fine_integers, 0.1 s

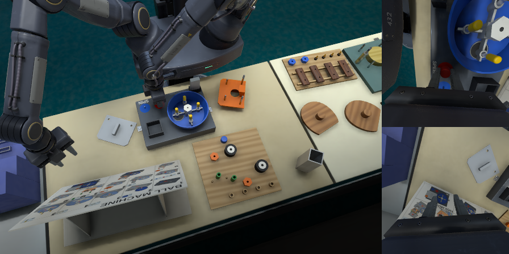R 455 -502 184, 0 0 -100, -49 87 0, 41. L 269 -176 72, -1 0 -100, 100 1 -1, 24. Base. Camera 781 -185 913, -40 11 -91, 27 96 0
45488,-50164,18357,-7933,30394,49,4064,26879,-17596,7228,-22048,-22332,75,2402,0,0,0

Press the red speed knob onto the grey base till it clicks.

45496,-50171,18328,-7933,30395,48,4064,26898,-17613,7217,-22051,-22336,73,14,-5,6,2
